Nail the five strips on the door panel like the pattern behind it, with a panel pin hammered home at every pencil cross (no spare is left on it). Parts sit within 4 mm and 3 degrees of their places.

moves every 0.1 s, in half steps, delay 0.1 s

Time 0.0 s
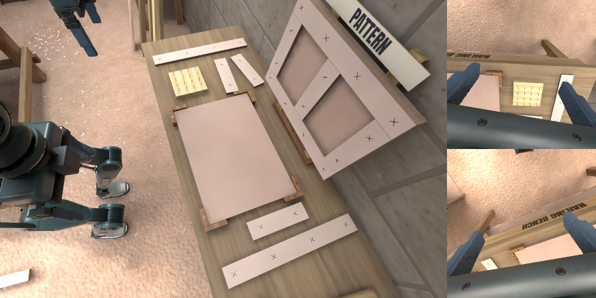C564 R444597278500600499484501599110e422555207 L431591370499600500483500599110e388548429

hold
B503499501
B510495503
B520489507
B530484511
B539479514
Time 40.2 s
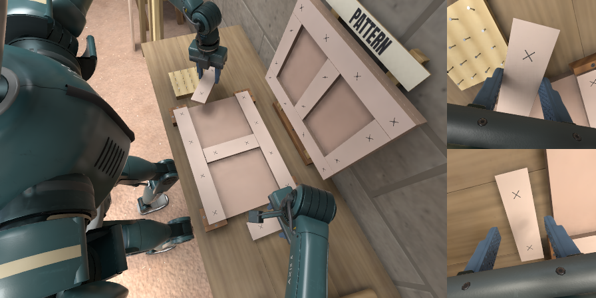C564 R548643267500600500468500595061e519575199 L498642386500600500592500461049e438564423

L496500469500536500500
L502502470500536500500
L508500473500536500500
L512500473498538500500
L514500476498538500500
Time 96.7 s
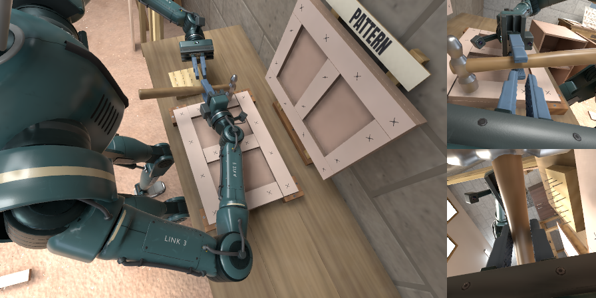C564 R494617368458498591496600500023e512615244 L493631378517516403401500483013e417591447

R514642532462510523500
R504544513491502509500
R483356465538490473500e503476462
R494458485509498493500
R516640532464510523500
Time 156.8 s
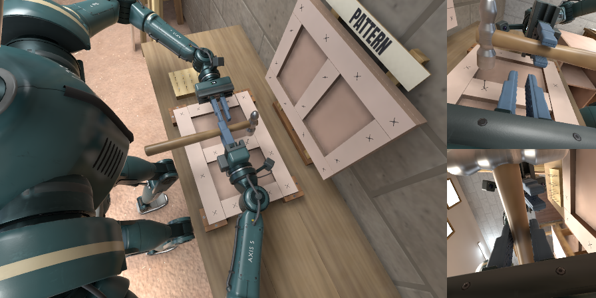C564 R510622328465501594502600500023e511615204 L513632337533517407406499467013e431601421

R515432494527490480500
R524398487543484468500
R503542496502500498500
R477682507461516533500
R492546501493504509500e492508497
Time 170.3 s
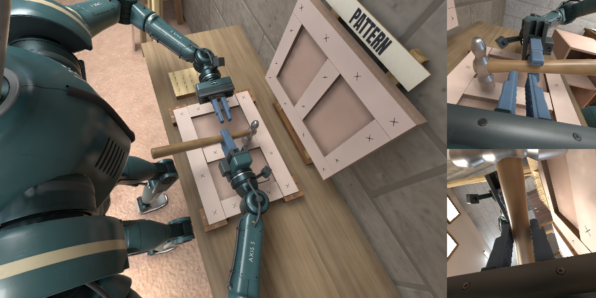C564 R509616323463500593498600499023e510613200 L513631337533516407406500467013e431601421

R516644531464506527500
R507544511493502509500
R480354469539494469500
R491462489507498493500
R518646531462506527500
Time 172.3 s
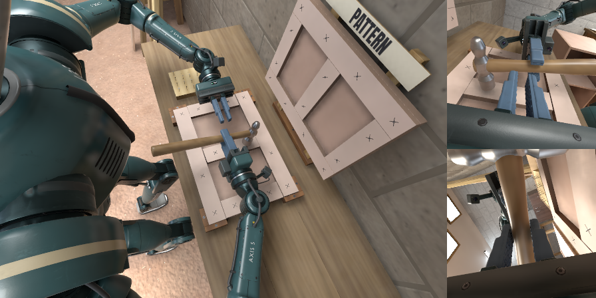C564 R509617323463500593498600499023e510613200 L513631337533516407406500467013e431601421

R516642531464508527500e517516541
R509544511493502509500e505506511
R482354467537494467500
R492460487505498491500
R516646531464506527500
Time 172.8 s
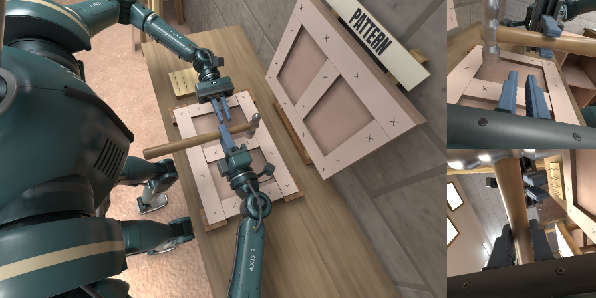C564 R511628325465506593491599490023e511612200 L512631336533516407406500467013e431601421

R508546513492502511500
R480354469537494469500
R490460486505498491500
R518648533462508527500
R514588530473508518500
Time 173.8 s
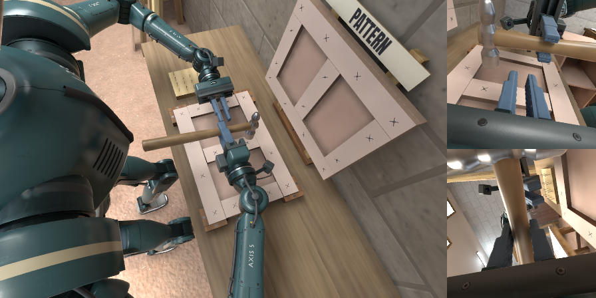C564 R510621326467509594496599489023e513609201 L513632337533516407406499467013e431601421

hold
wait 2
R502496500
hold
R500498500503500496500
hold
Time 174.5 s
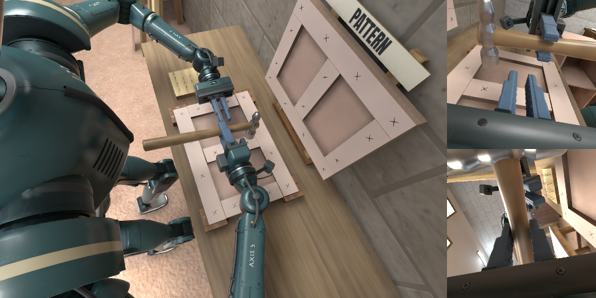C564 R510621326467509594497599490023e513609201 L513632337533516407406499467013e431601421

hold
R507498507 L487500518504500503500
R514500512 L472500541510500503500e468466516
R516502516502500498500 L457500563514500504500
R516502516 L449500576518500504500
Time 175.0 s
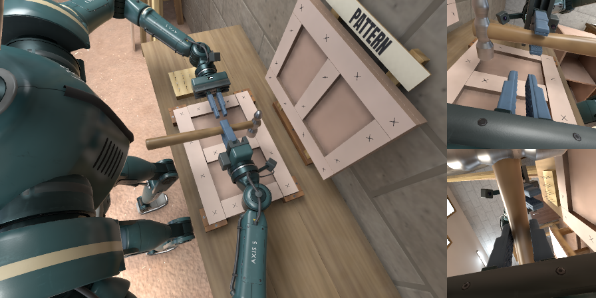C564 R513621329467508594497600490023e514610204 L506632347532524409406499466013e425596424

R518502517504500499500 L442502585520500505500
R522502519505500497500 L442502585517500506500
R525504522 L444504585515500506500
R529504524505500497500 L443504587514502504500
R531504527 L441506589512502504500
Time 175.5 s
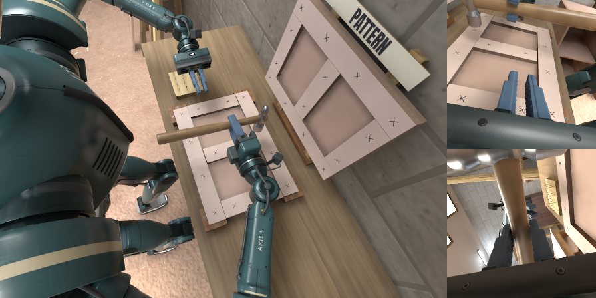C564 R519622334466506594499600493023e516613211 L492632368531538413406500466013e405585426

R529506526504500499500 L441508587512500504500
R529504526505500497500 L442508585510500503500
R529504526505500497500e510506532 L441508587508502503500
R529502526504502499500e510504532 L443510587508500503500
R527504524504500499500 L444512585505500505500
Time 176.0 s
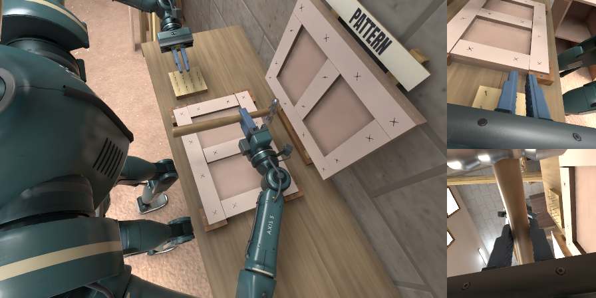C564 R526624342466503594499600497023e518616220 L476634391530546417406500466013e392578423

R525504522505500497500 L444512585506502503500
R522502519 L446518581506502503500
R518502517502500498500 L452540570506500503500
R514502514504500499500 L464558554
R514502512 L479558531
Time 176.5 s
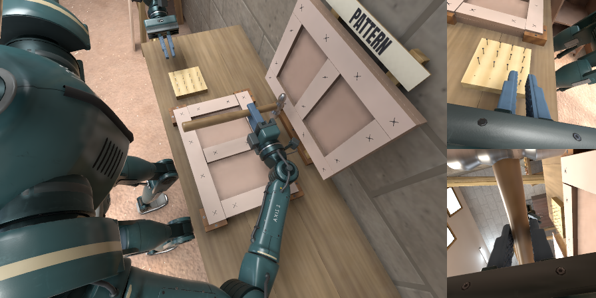C564 R532625347466501594501600500023e519618227 L462642411529550418406499466013e391578423

R510500512502500498500 L490548515
R507498507 L497528504
hold
hold
hold
hold
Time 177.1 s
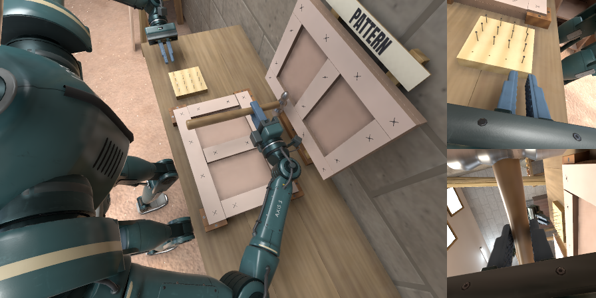C564 R534625348466500594501600500023e519618229 L461649413528550418406499467013e393580423

L504504482498500500500
L511508465496500499500
L514510460494500497500
L513510462494500497500
L510508471
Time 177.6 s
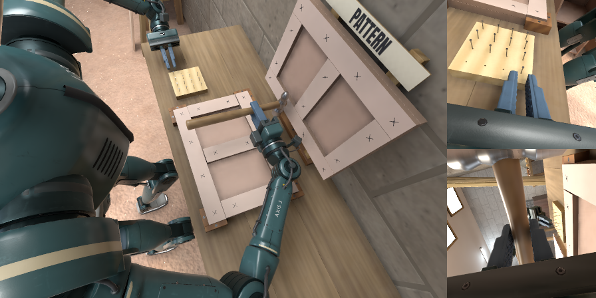C564 R534625348466500594501600500023e519618229 L464651404529547416406499467013e394581424

L507506479
hold
hold
L498500500
L498500500500500500487
L500500500
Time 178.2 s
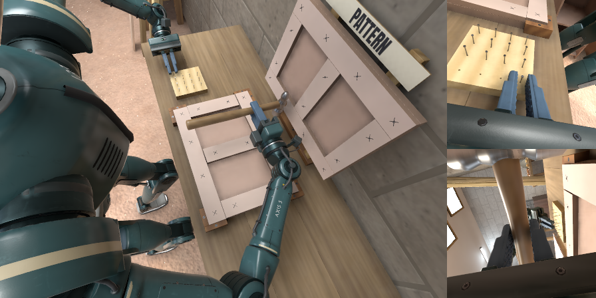C564 R534625348466500594501600500023e519618229 L464652402529547417406499467013e394581424

hold
hold
hold
hold
L500478500500500500507
L502458498
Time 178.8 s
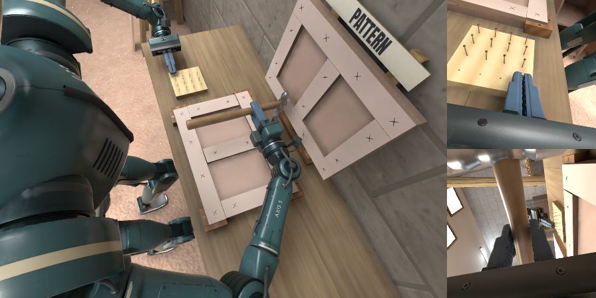C564 R534626348466500594501600500023e519618229 L465650403529547416406499467002e394580423

L518452486
L538458471
L561474456
L577490444498500500507
L587498440
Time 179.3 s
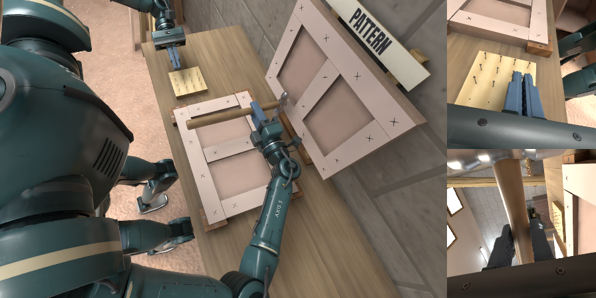C564 R534625348466500594501600500023e519618229 L475642395529547416406499467003e397582424

L587500440e561526511
L589498442e570524508
L591498444e574524504
L590500446e581528499
L590500448498498498500e579524495
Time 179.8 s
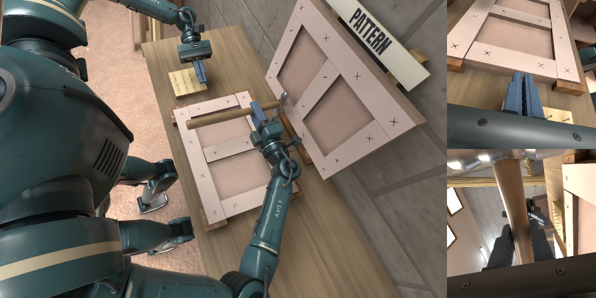C564 R534625348466500594501600500023e519618229 L499642380529546416406499467003e416589426

L592500448
L594500449
L592500450
L590500450498500498500
L584502445
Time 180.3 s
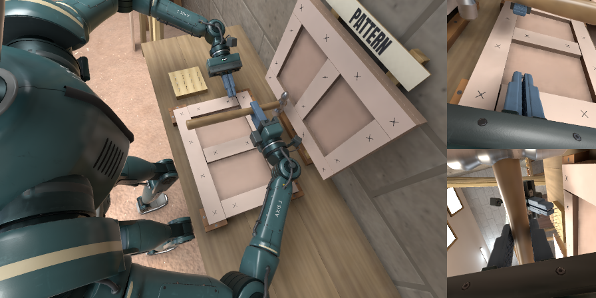C564 R534625348466500594501600500023e519618229 L524642366529545416406499467003e440595421

L575506442498498500500
L555510437
L532516442
L513524463
L504526484e514508490
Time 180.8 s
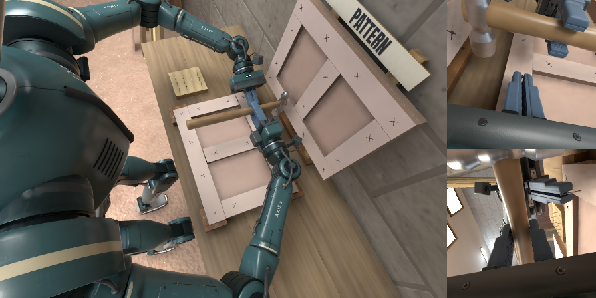C564 R534625348466500594501600500023e519618229 L540646350530544415406499467003e454600413

L501522496
L500512500
L498510502
L498510502
hold
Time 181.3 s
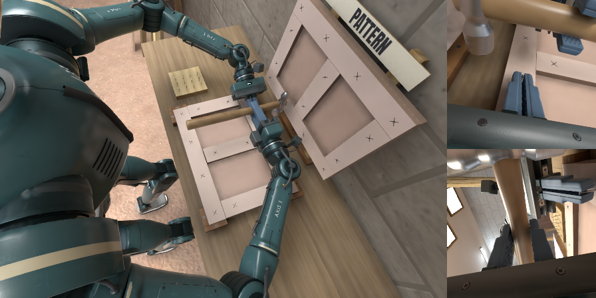C564 R534625348466500594501600500023e519618229 L540649350530543415406500466003e454601412

L498508500
L498510500
hold
L496510499
L496512499
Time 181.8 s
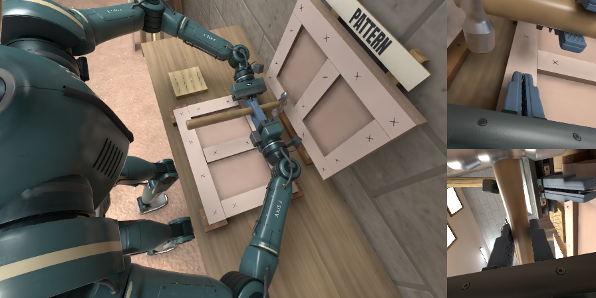C564 R534625348466500594501600500023e519618229 L540649350530543415406500466003e455601412

hold
L498508500
hold
hold
R478454495510494483500 L498504500510500503490
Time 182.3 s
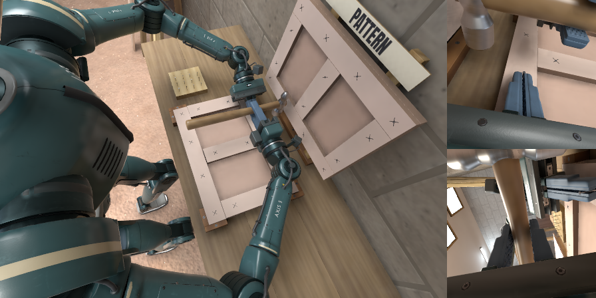C564 R534625348466500594501600500023e519618229 L540650350530544415406500466001e455602412

R457408490521490469500 L500504500517500506500
R447386487525488463500 L500504500514500504500
R449424487516490472500 L500504500506500503500
R457576490479504507500
R467696491450518537500
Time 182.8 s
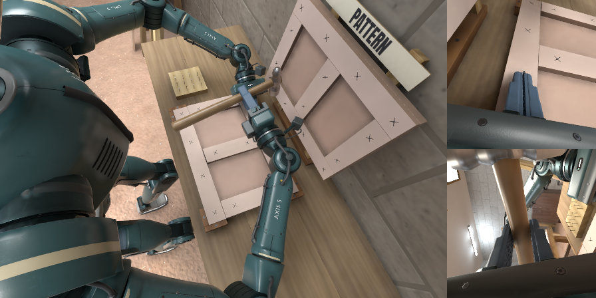C564 R520622345462505592514599500023e520614223 L540650350529551419406499466001e456598412

R495550495490504511500
R516356502539486469500
R506456501510496487500e510484503
R483646494464514527500
R497548494493504509500 L498504500
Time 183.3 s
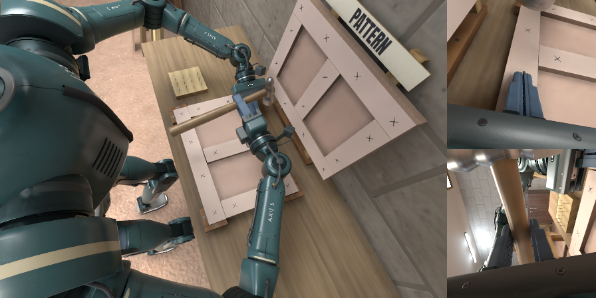C564 R520628345464507593510599496023e518616222 L540650350529551419406499466001e456598412

R516358502536486471500
R506460501508496489500
R483650494464514529500
R497550495492504511500
R518356504539486469500
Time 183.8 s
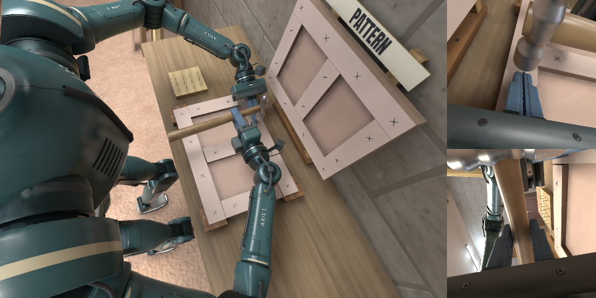C564 R520627344463505593510600499024e517618222 L540650350529551419406499466001e456598412

R504460503508496489500
R483648494464516529500e488514484
R495550495490506511500e493508491
R518356503537486469500e516480516
R506452503510494487500e509488505
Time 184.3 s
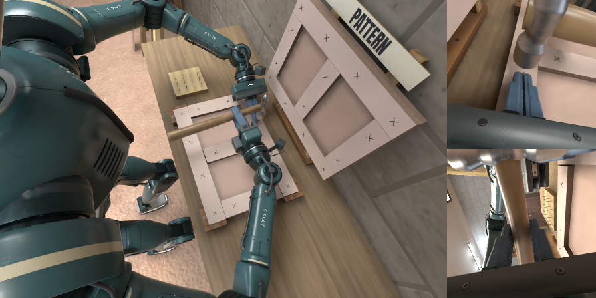C564 R522615345460500592519598509023e519615223 L540650350529551419406499466001e456598412

R484644496465516531500
R488578486479516535500
R510404489516504512500
R553420511516498502500
R588524535502498502500
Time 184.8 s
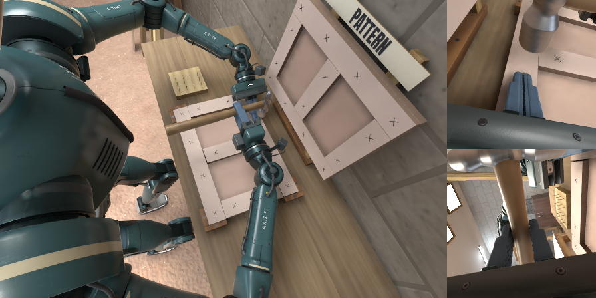C564 R524618344465499594503600502023e518616222 L540650350529551419406500466001e456598412

R572558532
R528524514
hold
hold
hold
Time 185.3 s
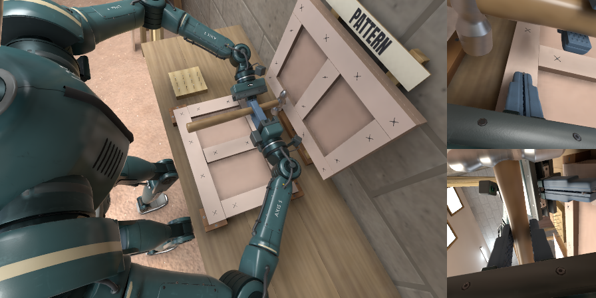C564 R534625348465500594501600500023e519618230 L540650350529551419406499466001e456598412

hold
R460414484520492471500
R421366471531488454500
R425514473492502487500
R456680484453516530500
R493556495488502510500
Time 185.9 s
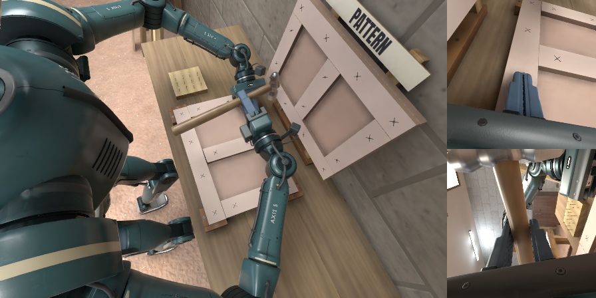C564 R520629343466508594508600494023e517618220 L540650350529551419406499466001e456598412

R518354504539484469500e516482518
R508456503510496487500e509486505
R484648496463516531500e486514484
R488582486479514535500e484514473
R512406488519504511500e499492482
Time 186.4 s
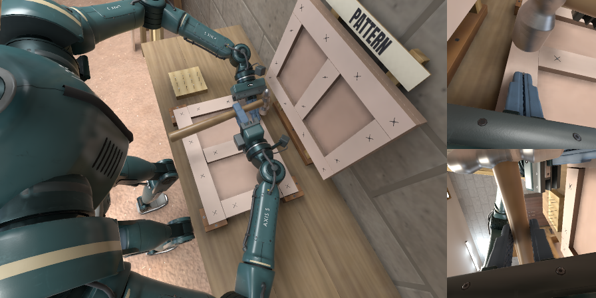C564 R520633343467508594503600492023e517618219 L540650350529551419406499466001e456598412

R557418512518498501500e513492526
R591526539502498502500
R574558537
R528524514498502500500
R502500500
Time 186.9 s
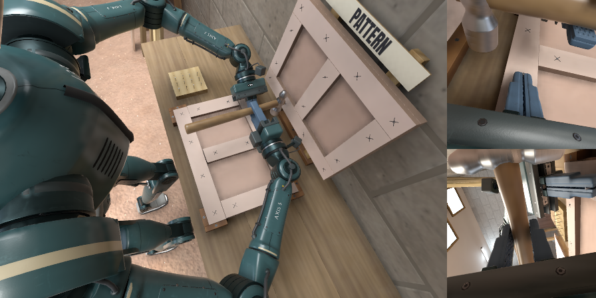C564 R535625348466499594500600501023e519618229 L540650350529551419406499466001e456598412

hold
L500500500500500500500
hold
hold
hold
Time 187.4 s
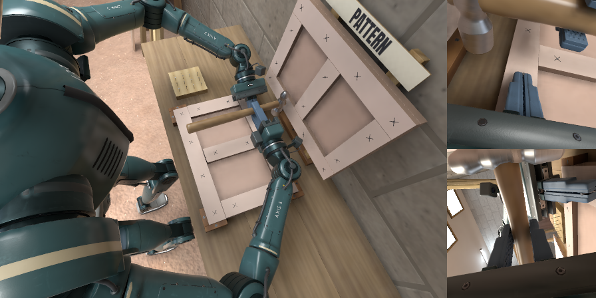C564 R534625348467500594501600500023e519618229 L540650350529551419406499466001e456598412

hold
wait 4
L500500500500500500512
hold
hold
hold
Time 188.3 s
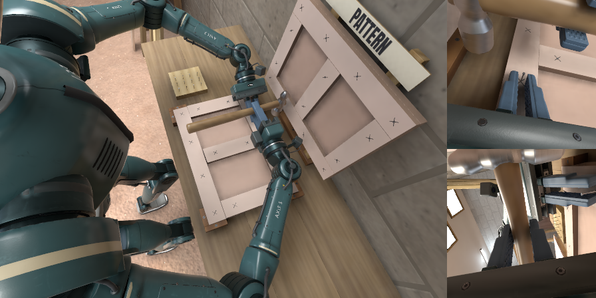C564 R534625348467500594501600500023e519618229 L540651350529551419406499466013e456598412

L495496509
L488492529
L475482537496504499500
L457466530486508496500
R490496499 L445456517477510493500
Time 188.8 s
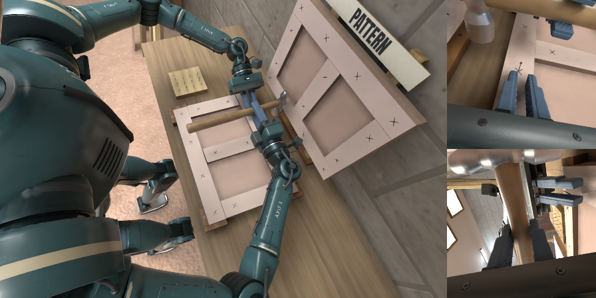C564 R534625348467500594500600500023e519618229 L535646356527547416405499469013e450597416

R474492496 L441452504471514492500
R458488494 L440452496469516492500
R449484491 L442452494471514492500
R447484492 L452460495475512494500
R454486494 L462470495480510495500
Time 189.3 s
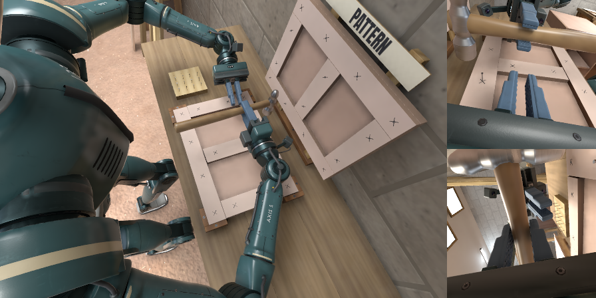C564 R522622346467501594500600500023e518618223 L519633356518520404402499481013e439600419

R472490496 L478482497488506498500
L490492499494502499500
R498498500
hold
hold
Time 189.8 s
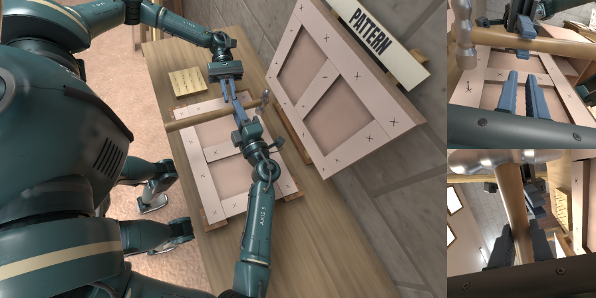C564 R520622346467500594500600500023e517618221 L517632355517516403401499483013e437601420

R515430492529490478500
R526396486547484466500
R505540495505500497500
R475684507459516533500
R490554499488504510500 L500500500
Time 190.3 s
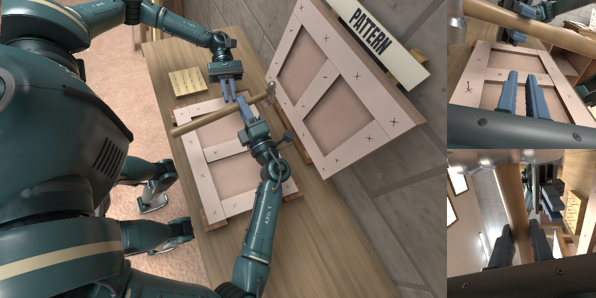C564 R520632345466499594500600502023e514623223 L517632355517516403401499483013e437601420

R521356491536488471500
R506460499508496489500
R475648507464514527500e486514488
R492546499493504509500e493508493
R521356491538486471500
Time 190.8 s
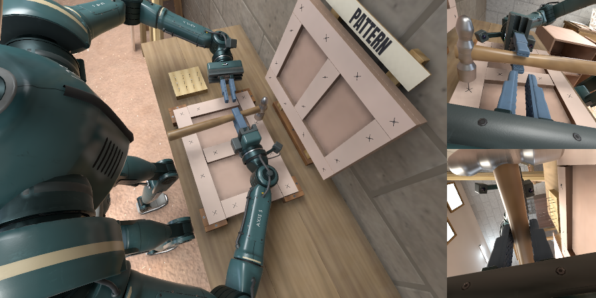C564 R522621344464492593507599511023e513624223 L517632355517516403401499483013e437601420

R506460499508496489500
R475652507462514527500
R492548499492504511500
R521354493538486471500
R508450499510496487500
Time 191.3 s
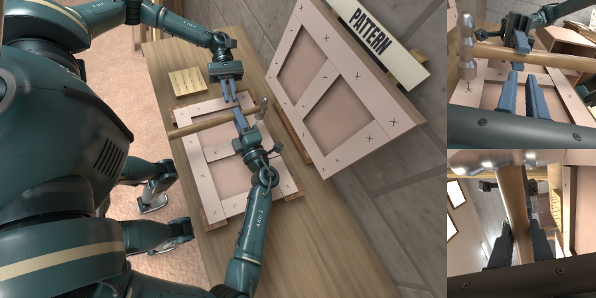C564 R523613344460488591513597518023e515622224 L517632355517516403401499483013e437601420

R477642507462514527500
R477606505466514529500
R494452501494504503500
R502424498
R500466498
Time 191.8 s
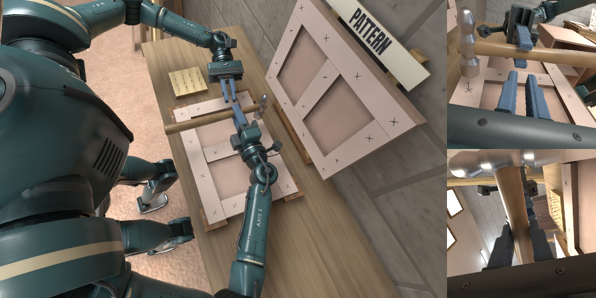C564 R520623345468501595500600499023e517618221 L517632355517516403401499483013e437601420

hold
R500496500504500499500
hold
hold
R507436493525490479500e503502510
